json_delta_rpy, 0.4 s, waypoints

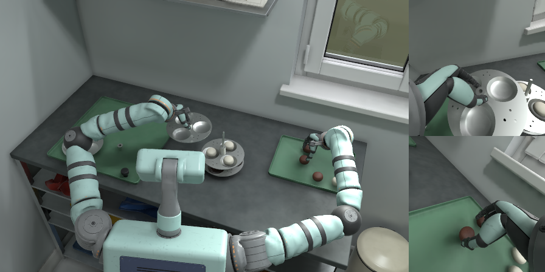R 644 -432 59, -4 29 -95, 99 13 0, 36, tips 13 6 105, 13 73 106, 6 36 62. L 589 10 208, 8 -46 -88, -99 -17 0, 9, tips 13 -22 104, 13 -51 105, 5 -38 52. Base. Camera -476 -177 1155, 73 9 -68, 12 -99 0

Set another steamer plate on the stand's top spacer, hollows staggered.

{"right": {"grip": 0.46, "thumb": {"thumb_x": 0.1, "thumb_y": 0.1, "thumb_z": 0.0}, "index": {"index_x": 0.0, "index_y": 0.2, "index_z": 0.0}, "middle": {"middle_x": 0.0, "middle_y": 0.0, "middle_z": -0.6}}, "left": {"position": {"x": -9.4, "y": -15.5, "z": 6.3}, "rotation": {"roll": -0.5, "pitch": 0.1, "yaw": -1.4}, "grip": 0.00, "thumb": {"thumb_x": 1.2, "thumb_y": -10.5, "thumb_z": -2.7}, "index": {"index_x": 1.8, "index_y": 10.6, "index_z": -3.3}, "middle": {"middle_x": 0.0, "middle_y": 0.5, "middle_z": 0.6}}, "base": {"forward": 0.0, "left": 0.2, "turn_left": 0.0}}
